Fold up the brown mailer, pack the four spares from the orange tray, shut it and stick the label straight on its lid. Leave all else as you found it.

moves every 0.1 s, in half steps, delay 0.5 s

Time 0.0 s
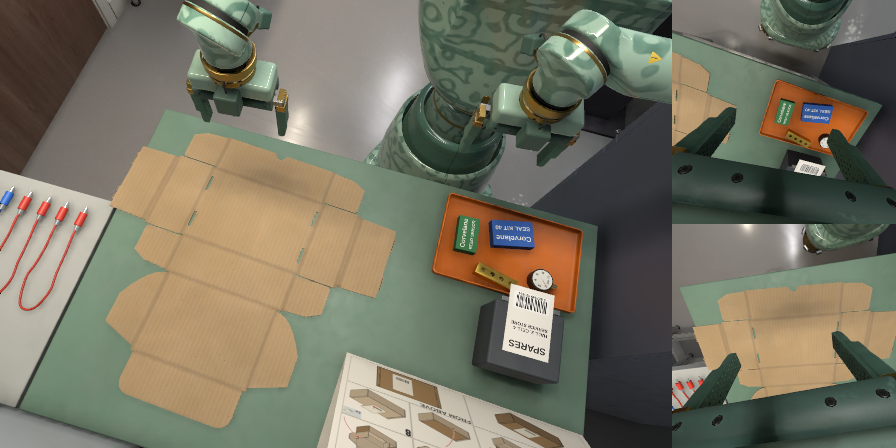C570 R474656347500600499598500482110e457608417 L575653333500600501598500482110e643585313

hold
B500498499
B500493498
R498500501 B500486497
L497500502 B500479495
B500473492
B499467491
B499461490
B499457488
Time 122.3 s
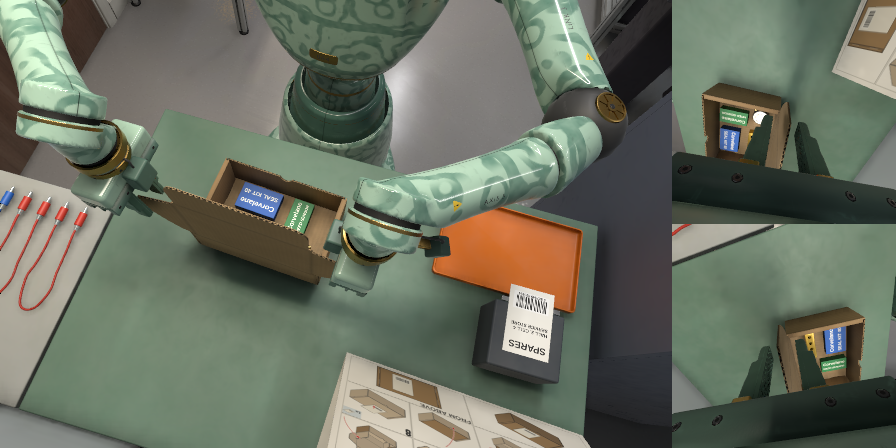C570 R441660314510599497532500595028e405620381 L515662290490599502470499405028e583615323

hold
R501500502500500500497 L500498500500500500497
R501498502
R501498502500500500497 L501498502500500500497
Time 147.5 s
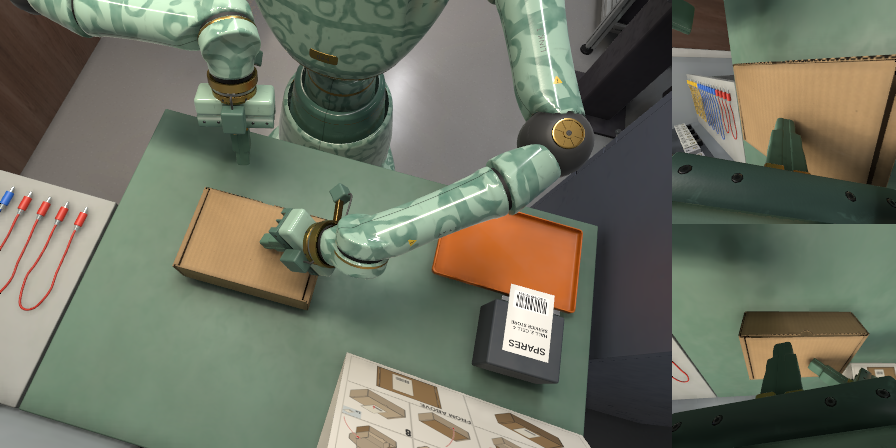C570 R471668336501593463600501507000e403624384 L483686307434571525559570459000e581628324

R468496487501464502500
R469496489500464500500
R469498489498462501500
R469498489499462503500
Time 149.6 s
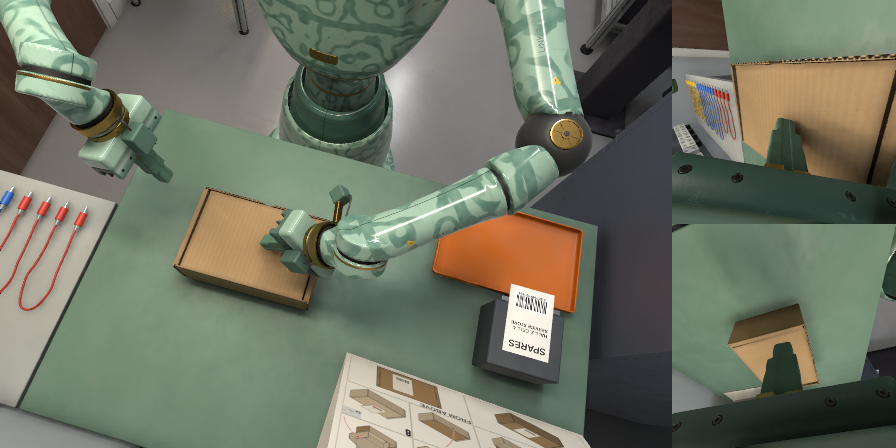C570 R443665327531594485534503594000e392629398 L483687307434571525559570459000e581628325

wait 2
R485504462498496501500 L518472495495502496500
R471510424498494501500 L537442491487506491500
R469510409500492500500 L548436486479508485500
R468510416499492503500 L554450488474510481500
R479506447 L560464486471512480500
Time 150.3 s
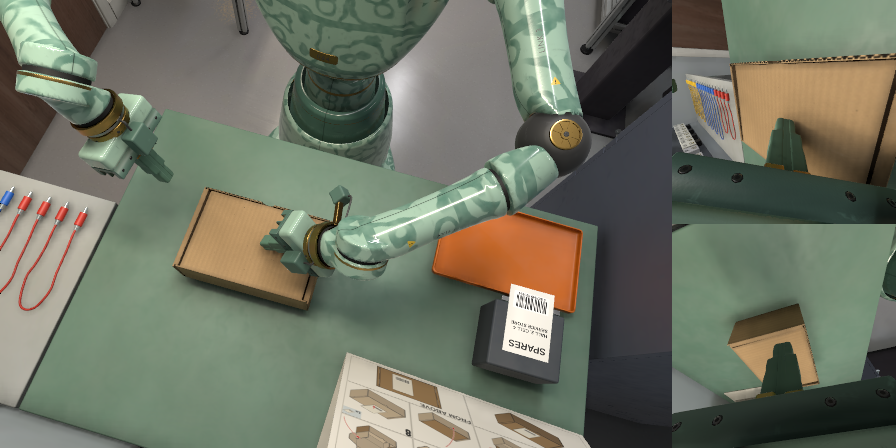C570 R443665327531594485534503594000e392629398 L483687307434571525559570459000e581629325

R493500481498498501500 L566476485470514479500
R499498498 L568484483470514479500
L569488485470514479500e532462510
R500500500 L569490482470512479500
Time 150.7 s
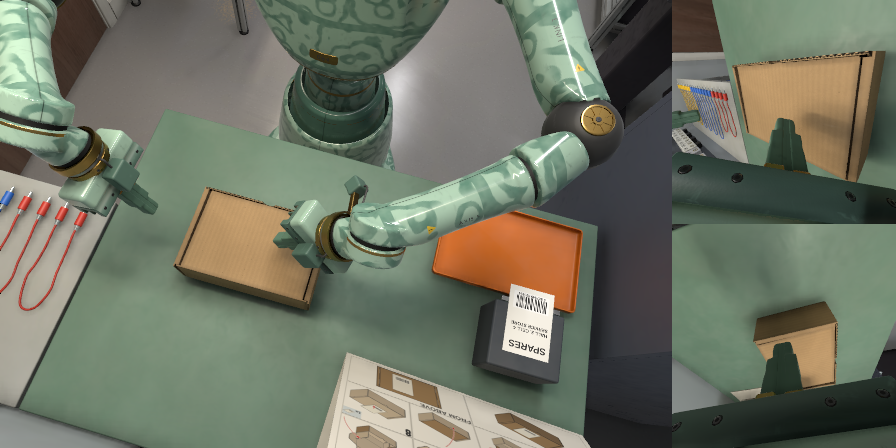C570 R437668310532594488529503596000e401628386 L492676304442579518562558447000e588618324

L571490481470512479500
L570492484472512478500
L570492484472512478540
L569492482470512479540
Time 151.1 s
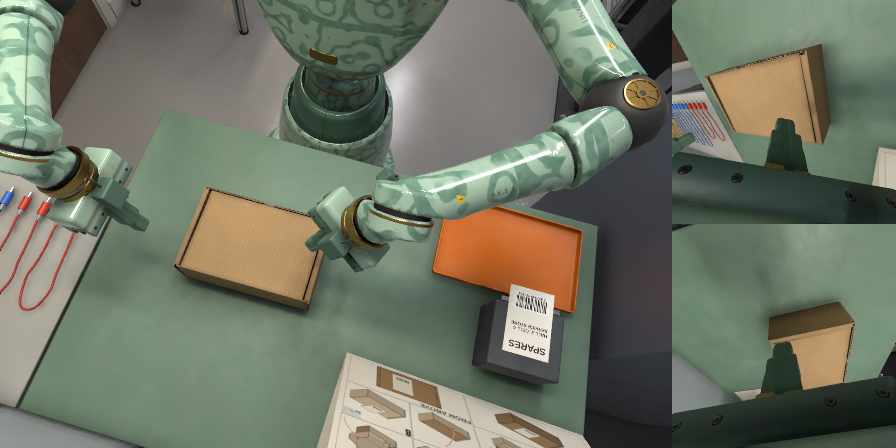C570 R436668307532594488528503596000e403628385 L506672301455589505563535431000e596610326

L568490483470512479526
L570490484472512478500
L569490482472512478500
L568492483471512480500
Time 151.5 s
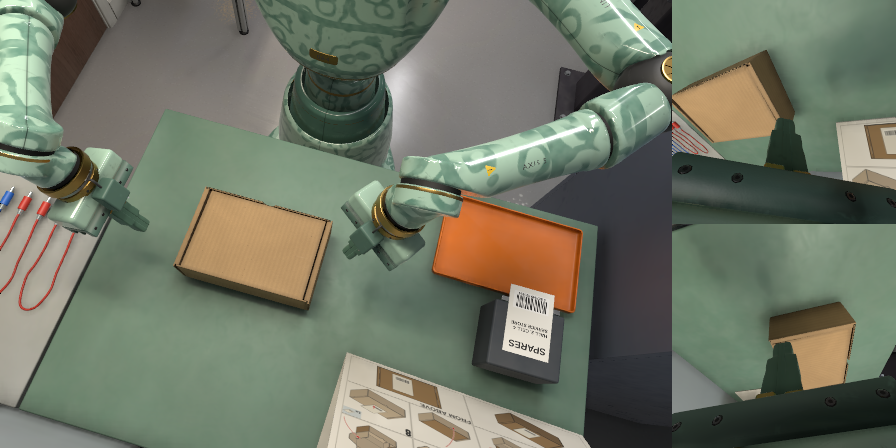C570 R436668307532594487528504596000e403628385 L521670297470594488560509421019e604605330

L568492483471512480500
L569492485470512479500
L569492485470512479500
L571492489470512479500
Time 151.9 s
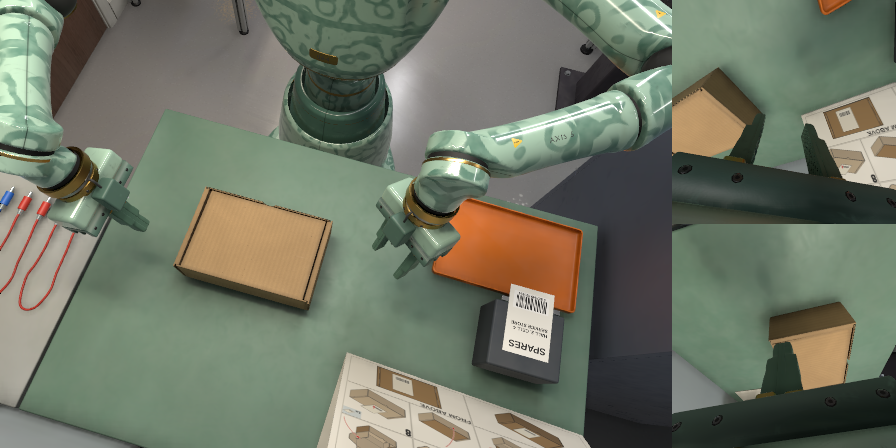C570 R436668307532594487528504596000e403628385 L536668293482594470552483416045e612604335

L571494493470510479500
L570496499471510480500
L570500503471512480500
L571500507471512480500
